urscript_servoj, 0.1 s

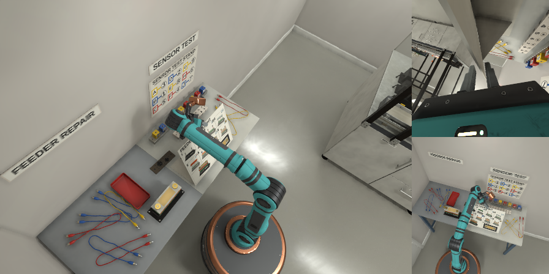R joints -3 6 83 -49 110 66, 649 -123 265, -29 -73 -62, 86 8 -50, 22. Camera 302 538 1339, 22 -48 -85, -77 -62 15
servoj([-0.0608, 0.0991, 1.4450, -0.8572, 1.9262, 1.1461])
rq_move(204)

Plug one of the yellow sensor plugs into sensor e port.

servoj([-0.0599, 0.0947, 1.4613, -0.8523, 1.9203, 1.1578])
